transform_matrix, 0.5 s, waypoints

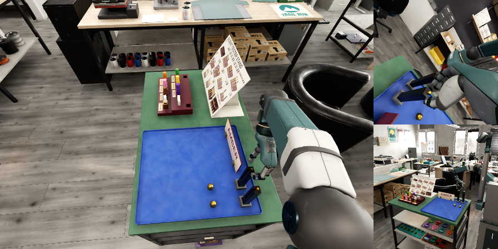R 191 488 199, -24 -1 -97, 5 -100 0, 36, tips 15 21 124, 21 72 125, 4 72 125. Base. Head 87 53. Camera -57 247 776, 3 61 -80, 100 -5 0
matrix: 0.969 0.049 -0.242 0.191 0.046 -0.999 -0.015 0.488 -0.242 0.003 -0.970 0.199; gripper: 0.036; thumb: 0.015 0.021 0.124; index: 0.021 0.072 0.125; middle: 0.004 0.072 0.125
base: 0.000 0.000 0.000
head: 1.520 0.920

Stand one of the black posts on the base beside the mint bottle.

matrix: 0.968 0.050 -0.245 0.191 0.047 -0.999 -0.016 0.488 -0.245 0.004 -0.969 0.165
base: 0.000 0.000 -0.001
